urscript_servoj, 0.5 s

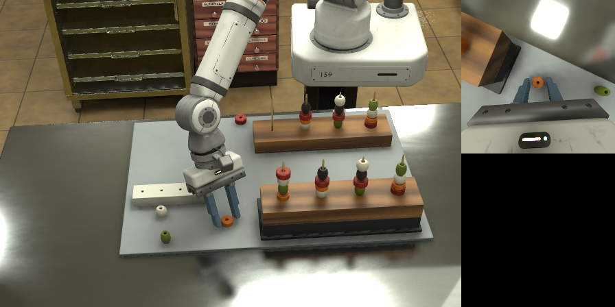R joints 29 52 78 29 44 95, 690 -268 928, 30 22 -93, 58 -81 0, 34. Torso joints 554. Camera 1651 -162 1930, -75 -7 -65, -6 100 -4
servoj([0.5126, 0.9001, 1.3669, 0.5087, 0.7735, 1.6612])
rq_move(177)
set_torso([0.554])

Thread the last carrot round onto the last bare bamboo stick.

servoj([0.5132, 0.9015, 1.3688, 0.5105, 0.7710, 1.6585])
rq_move(228)
